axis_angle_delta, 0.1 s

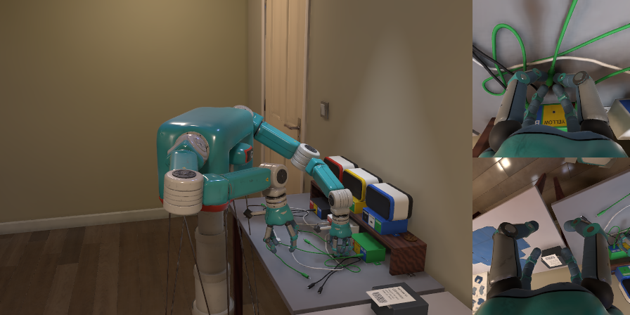R 348 -332 215, 16 2 -99, 62 78 12, 55, tips 0 -34 123, 34 0 123, 0 34 123, -34 0 123. L 490 54 16, 4 2 -100, -93 36 -3, 16, tips 0 13 121, 16 0 122, 0 -16 122, -12 0 121. Base. Camera 570 -1514 816, -28 92 -27, 96 29 -1

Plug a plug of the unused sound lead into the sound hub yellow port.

right position: 0.0 0.0 0.0; thumb: 0.0 -0.1 0.0; index: 0.0 0.0 0.0; middle: 0.0 0.0 0.0; ring: 0.0 0.0 0.0
left position: -0.5 -0.1 0.0; rotation: -0.15 -0.09 -0.98 0.8; gripper: 1.9; thumb: 0.0 0.2 0.0; index: 0.1 0.0 0.0; middle: 0.0 -0.1 0.0; ring: -0.4 0.0 0.0
base: 0.0 0.0 0.0
